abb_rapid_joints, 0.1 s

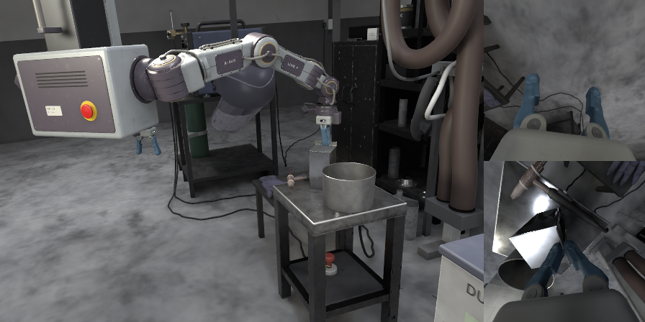R joints 111 39 -3 49 17 -55 44, 430 -535 595, 0 0 -100, 99 -11 0, 0. L joints 123 0 27 110 24 -15 9, 349 115 557, 0 0 -100, 0 100 0, 72. Torso joints 182. Base. Camera -732 -720 932, 87 37 -32, 36 -93 -7
T_ROB_R: MoveAbsJ [110.7,38.7,-3.3,49.5,17.3,-55.4,44.2], vmax, fine, tool0;
T_ROB_R: g_MoveTo 0.1;
T_ROB_L: MoveAbsJ [123.1,0.2,27.4,110.4,23.6,-14.7,9.3], vmax, fine, tool0;
T_ROB_L: g_MoveTo 72.0;
Set_torso [182.3];
Set_base [0.0,0.0,0.0];

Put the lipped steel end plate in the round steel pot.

T_ROB_R: MoveAbsJ [111.9,38.5,-3.9,50.0,17.7,-55.8,44.0], vmax, fine, tool0;
T_ROB_R: g_MoveTo 0.0;
Set_base [0.0,0.1,0.0];
